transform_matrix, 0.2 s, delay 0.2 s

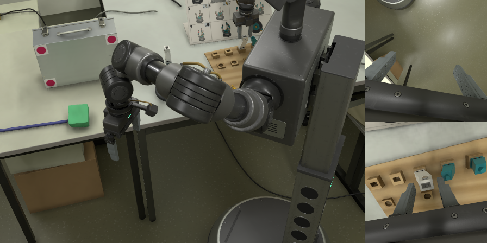R 389 -635 100, -1 0 -100, -75 -66 1, 42. L 359 455 483, 0 0 -100, 0 100 0, 110. Base. Camera -198 1213 1494, 31 -63 -71, -91 -42 -3
right matrix: 0.664 -0.748 -0.007 0.389 -0.748 -0.664 -0.003 -0.635 -0.002 0.007 -1.000 0.100; gripper: 0.042
left matrix: -1.000 0.000 0.000 0.359 0.000 1.000 0.000 0.455 0.000 0.000 -1.000 0.483; gripper: 0.110
base: 0.000 0.000 0.000

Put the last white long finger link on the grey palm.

right matrix: 0.659 -0.752 0.001 0.388 -0.752 -0.659 -0.005 -0.635 0.005 0.002 -1.000 0.088
